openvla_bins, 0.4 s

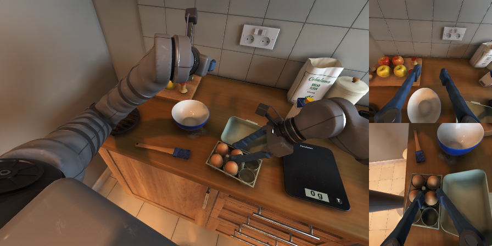R 173 95 552, -56 43 71, 29 -70 65, 34. L 54 -193 539, 32 -31 90, 91 37 -20, 55. Camera 1426, 0 -68 -73

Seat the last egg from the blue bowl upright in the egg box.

128 128 128 128 128 128 87 128 128 128 128 128 128 113
